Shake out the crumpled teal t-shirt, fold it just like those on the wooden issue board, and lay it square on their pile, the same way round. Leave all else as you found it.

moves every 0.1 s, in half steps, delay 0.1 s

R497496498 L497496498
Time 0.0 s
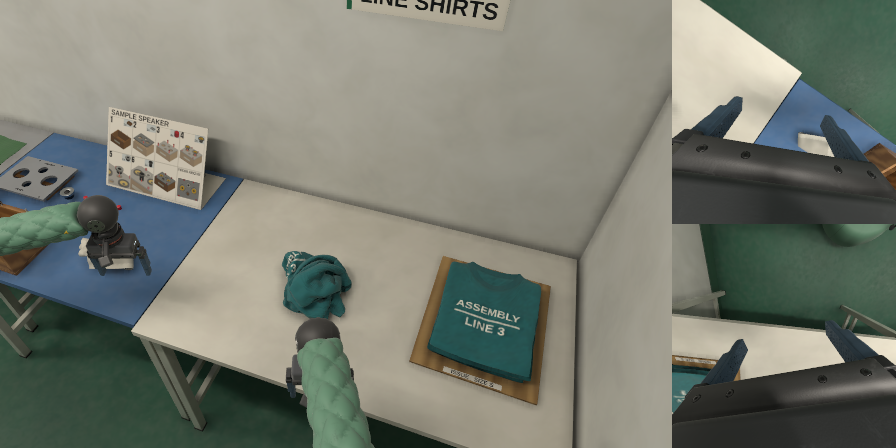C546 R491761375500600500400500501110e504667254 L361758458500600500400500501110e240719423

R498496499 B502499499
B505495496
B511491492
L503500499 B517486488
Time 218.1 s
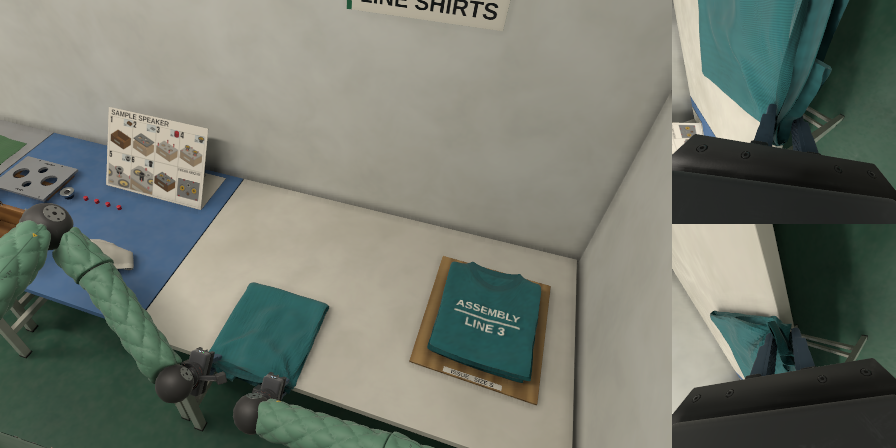C546 R465818408524571566475570433015e554736315 L416818426524571566475570433014e320718463

R501494503498500499493 L500494504500500500493
R501496503498500499493 L500494504500500500493
R500496504500500500495 L501494506501500498495
R500496504500500500495 L501494506501500498495
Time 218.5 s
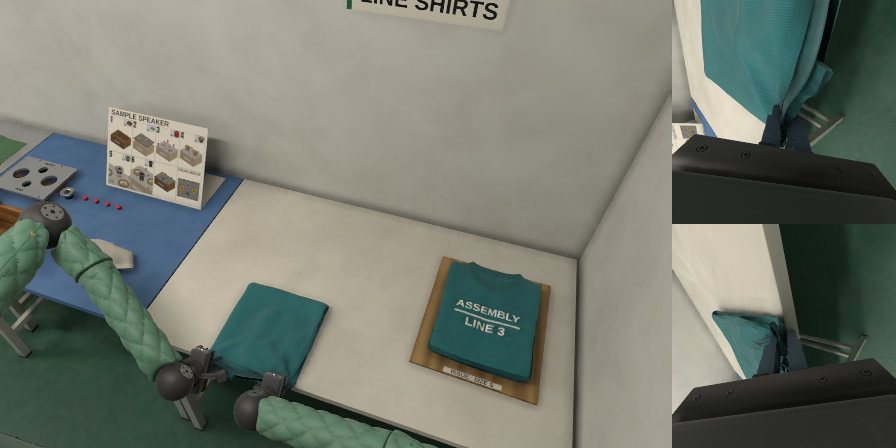C546 R465817409524572565475570433010e555735315 L416817427524572565475570433010e319717463

R500496504501500498495 L501496506503500499495
hold
hold
hold
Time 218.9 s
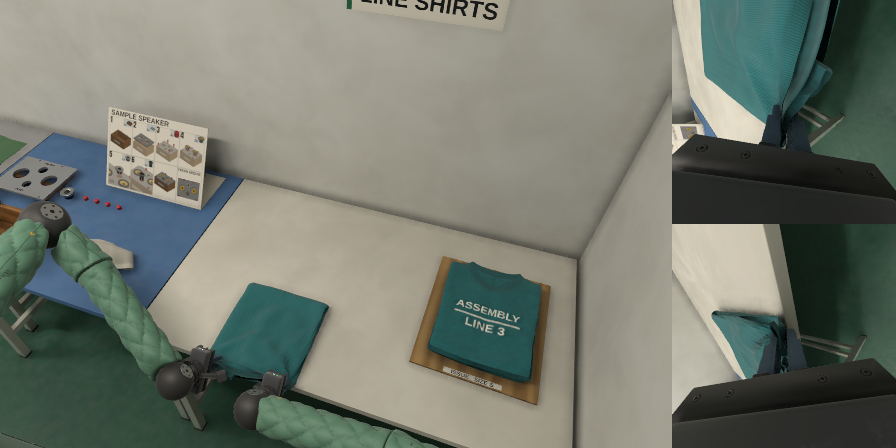C546 R465816409524572565475569432010e555735315 L416817427524572565474569433010e320717463

R500496500 L499494502502498497500
R498494496503500499500 L498492499
R498492496 L499488497e506492502
R498488496 L497488493500498500495
R498480496497500501500 L498478496497498501495
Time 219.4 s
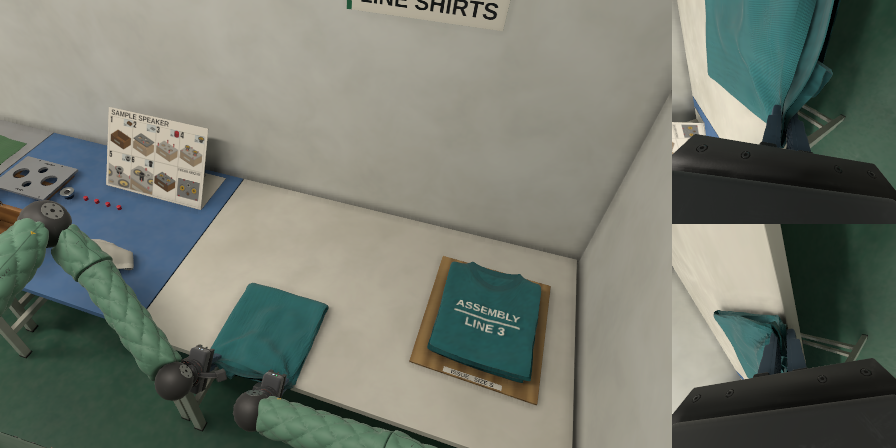C546 R465816408524571566475570433009e555735315 L416815427525571566476570433009e320716463

R498470499494500501500e507478504 L497470498494500501500
R499460502493500503500e506470506 L497460501493500503500
R500452504493500503500e507468504 L500452504493500503500
R502448508491500504500e506466506 L502448508489500502500
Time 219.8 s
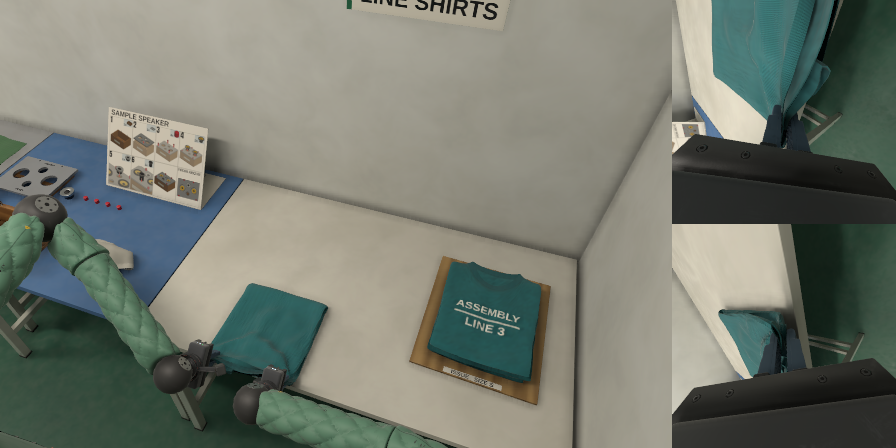C546 R465809408523574563474567430009e556731315 L416809427523574563475567430009e318712463

R503446514488500504500e506464509 L503448514486500503500
R505442522485500505500e506460513 L505444522485500505500
R508440529485500505500e504458517 L508440529487500506500
R511438535485500505500e502458520 L511436535485500505500
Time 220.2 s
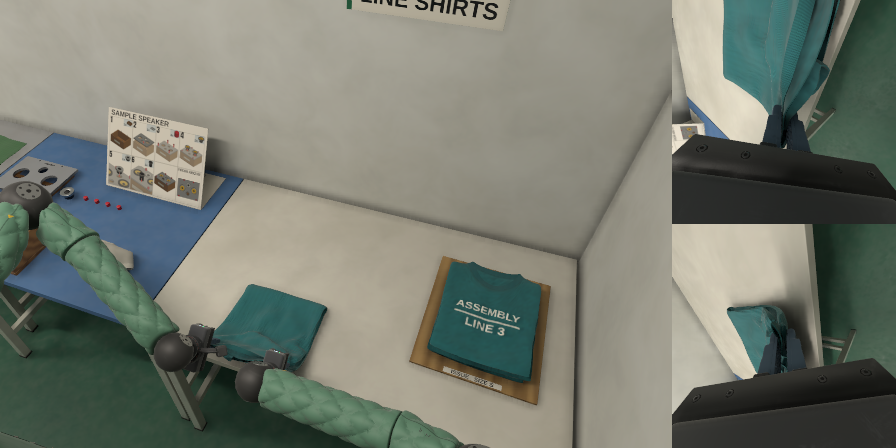C546 R466798412520580556472560425009e557724316 L418798430521580556473560425009e313702464

R514438537485500505500e502456520 L511438538485500505500
R516434541485500505500e502458520 L513436544485500505500
R515434543487500506500e497460524 L513434544485500505500
R514436542487502506500e497460527 L512436541485500505500
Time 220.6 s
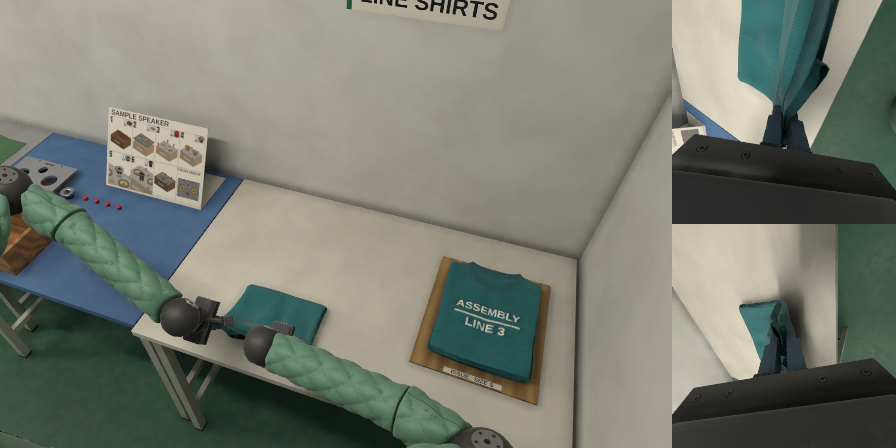C546 R470786421517586547470550419009e558714319 L421786439518586547471550419009e307690464

R514438542485500505500 L514436542485500505500
R512442541485500505500 L512442541487500506500
R513442544486500503500 L514442542487500506500
R514442545488500504500 L514444545487500506500
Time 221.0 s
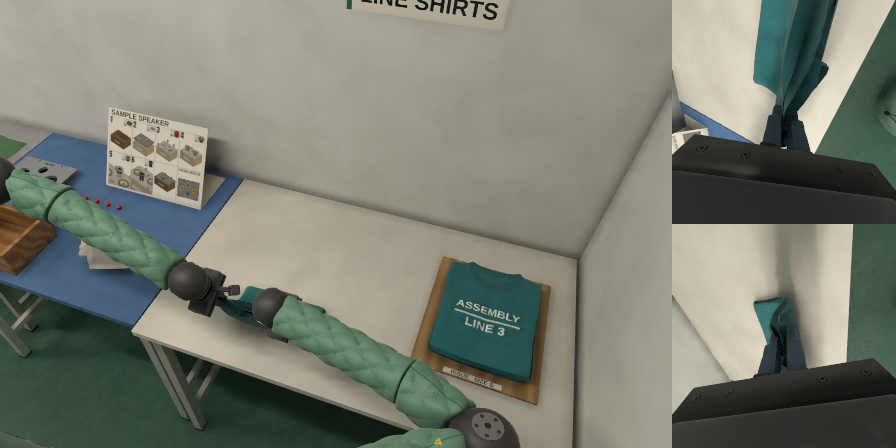C546 R473774430514591538468540414009e557706324 L424773448514591538469541414009e303681462

R516444546488500504500 L513446546486500503500
R516444546487500506500 L515444547486500503500e502480497
R515444547485500505500 L515444547487500506500
R516442546485500505500 L515442547487500506500
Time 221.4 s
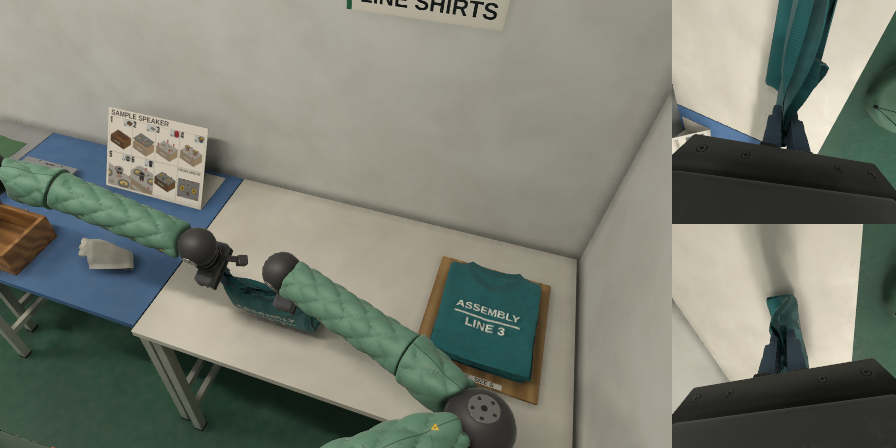C546 R477763440510595529467531411009e556701329 L428762458511595529468531411009e301675461

R514444542488500504500 L513446544485500505500
R513444539488502504500e482474543 L510444540486500503500
R511444535486500503500 L509442534488500504500
R509442530486500503500 L508444529490500505500
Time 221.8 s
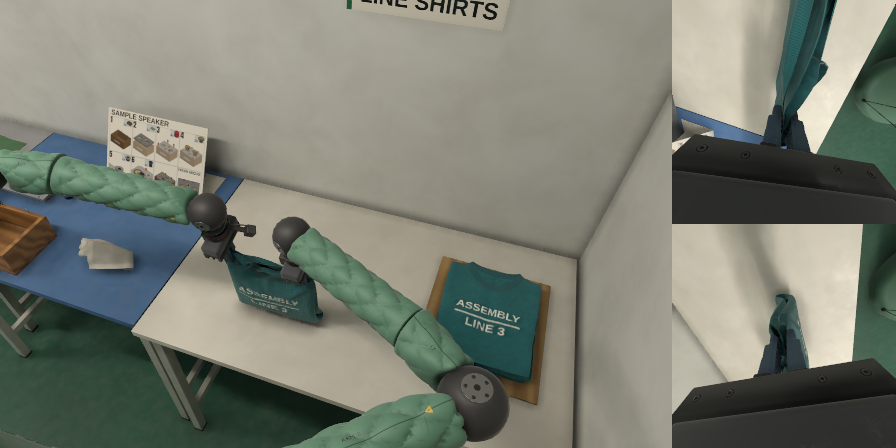C546 R480752449507598520466521408009e553695336 L431751467508598519467521408009e302672461

R507442526488500504500 L507442526488500504500
R508442524491500504500 L507444523488500504500e523492501
R507444523489500502500 L505442525488500504500e526488500
R505442522488500504500 L505442522490500505500
